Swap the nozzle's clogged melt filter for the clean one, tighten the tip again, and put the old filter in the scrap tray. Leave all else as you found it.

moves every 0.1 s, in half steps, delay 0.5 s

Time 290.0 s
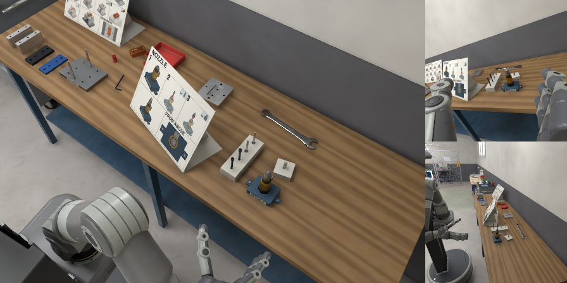C554 R515749338532507594588535468152t500408676i530590678m500590678r470590678e455667321

hold
B505500495
B517500484
B532499469
B544498457
R502500501 B551498451
B553498451
B548498455
B537499464
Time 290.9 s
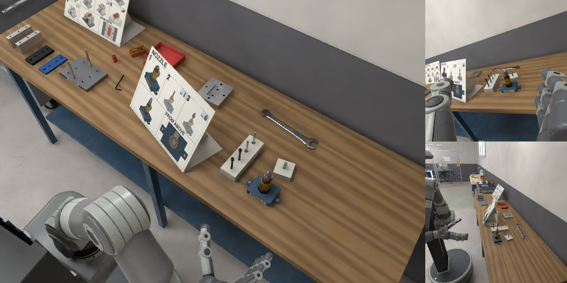C554 R517749338535507593587535465152t500408676i530590678m500590678r470590678e457667322

B522499479
hold
R498500500
hold
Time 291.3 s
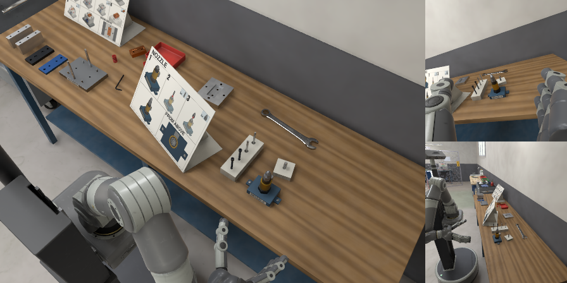C554 R528749340548507587581535452152t500408676i530590678m500590678r470590678e465667332

hold
hold
hold
hold
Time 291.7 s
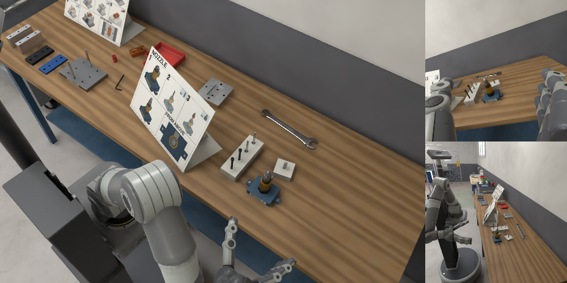C554 R532749339553507585578535448152t500408676i530590678m500590678r470590678e470667336

Ri500504498r500504498
Ri500515493r500515493
Ri500524487r500524487
Ri500528483r500528483
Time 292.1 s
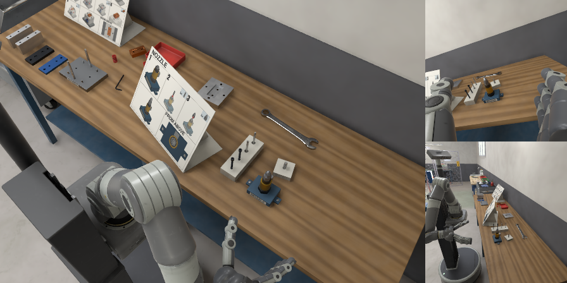C554 R532749340553507585578535448152t500408676i530590678m500590678r470590678e470667336

Ri500521485r500521485
hold
hold
hold
R503506507498494502500t500503500m500498500
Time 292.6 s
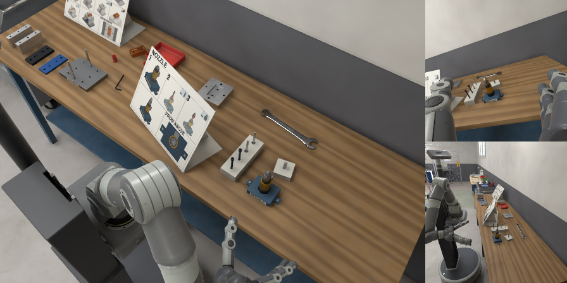C554 R532749340553507585578535448152t500408676i530604672m500590678r470604672e470667336

R506512518495488505500t500511500m500489500
R514522532490478510500t500512500m500488500
R519530543485468513500t500510499m500489499
R524538550479460514500t500508499m500490499
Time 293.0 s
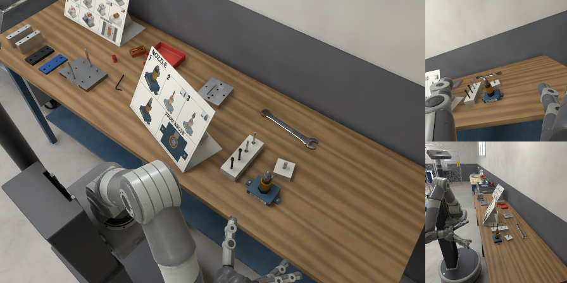C554 R532749340553507585578535448152t500407676i530624658m500590678r470624658e470667336

R528540553474456515500t500507500m500489500
R530540553470454514500t500507500m500488500
R531538554467454511500t500507500m500488500
R536534553465456509500t500507500m500488500
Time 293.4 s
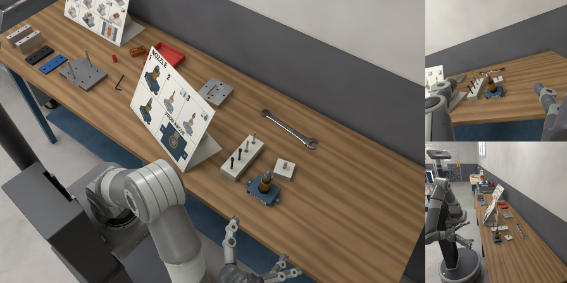C554 R533752343544512589581536454141t500416677i530624657m500580679r470624657e473667338

R540530552466456507500t500508500m500488500
R546528553465458503500t500508499m500488500
R551528556464458498500t500509500m500488497
R558522564462458496500t500509499m500488491
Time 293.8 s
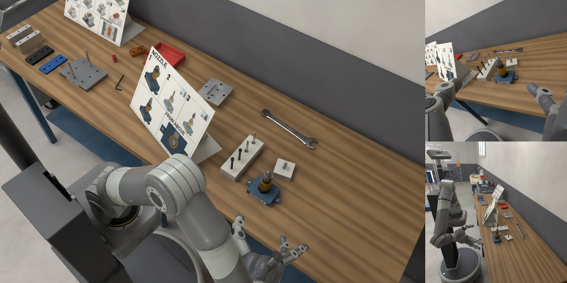C554 R538761355511532594589539476119t500425676i530624657m500567678r470624657e483671344

R565520569461458492500t500510500m500487485
R571516579462460488500t500510500m500488486
R573514587465460484500t500510500m500489491
R571512597469462481500t500511494m500497496
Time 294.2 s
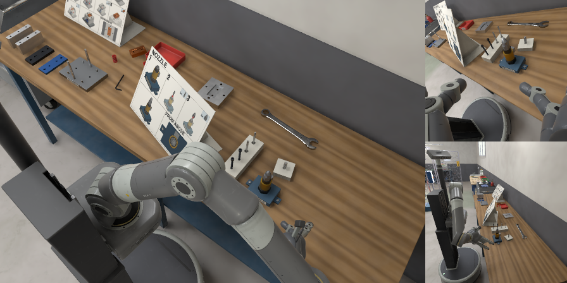C554 R546769366479555581591541496096t500433676i530624657m500553678r470624657e493675354

R568510602472466478500t500512490m500498499
R561508605476470477500t500512485m500498499
R556508610480472477500t500513487
R550508613484472478500t500510491m500498500
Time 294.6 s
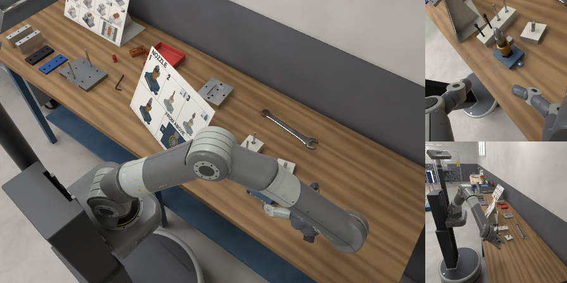C554 R560774380460576552591538515069t500444676i530624657m500535664r470624657e501680369

R541508615488474479500t500504500m500496499
R533508615490476478500t500502503i500496503m500487495r500496503
R528508616492478478500t500497501i500500499m500500501r500500499
R522508617494478478500t500500498m500503502r500501499
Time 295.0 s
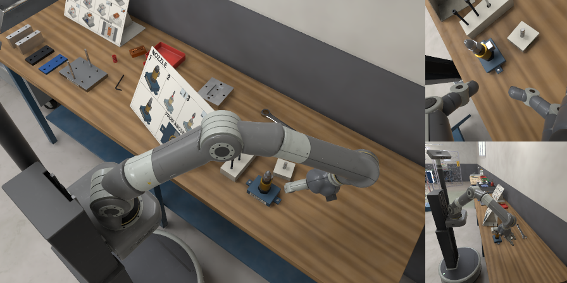C554 R575777402462590523590530532049t500459667i530624657m500531660r470624657e507687387

R513512619496478481500t500502497
R505510620498480481500i500502499
R499510618500480482500i500500501m500501500
R493512619501480484500i500500501
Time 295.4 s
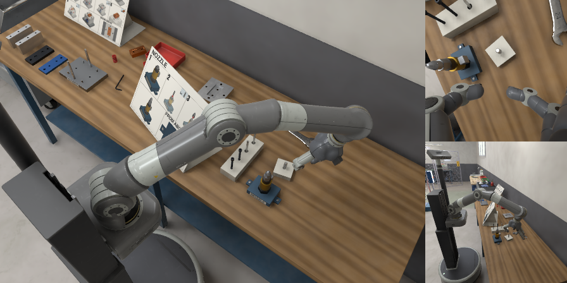C554 R585779427474596507586520547035t500467660i530623658m500525659r470623658e508694402

R488512616503482486500t500501500
R482510604505484487500
R479506588504486489500
R483504560504490493500
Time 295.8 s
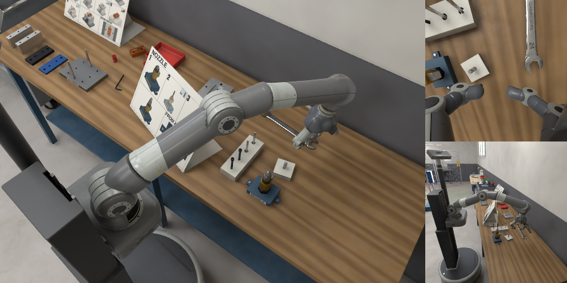C554 R588781453487599500579510560036t500468658i530625656m500528660r470625657e506700416

R490504537503494497500
R497502516
hold
R500500500
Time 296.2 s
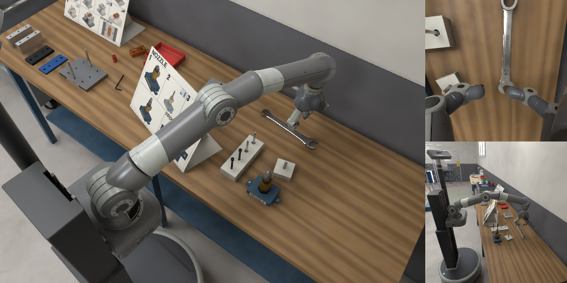C554 R586784478498600500571502571036t500469658i530624657m500528660r470624657e503706427

hold
R500502500
R500510500
R500522500
